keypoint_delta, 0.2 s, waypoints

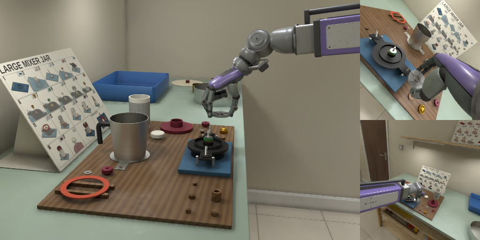R 124 295 1035, 0 100 0, -99 0 -11, 47, tips 15 15 122, 24 78 123, 6 76 123, -9 29 70, -17 31 60. Base. Camera 406, 1 30 95, 100 -2 0

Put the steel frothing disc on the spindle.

R482490448486499497514499500t501512498i499494500m500494499r500499496l500500497 B500500500
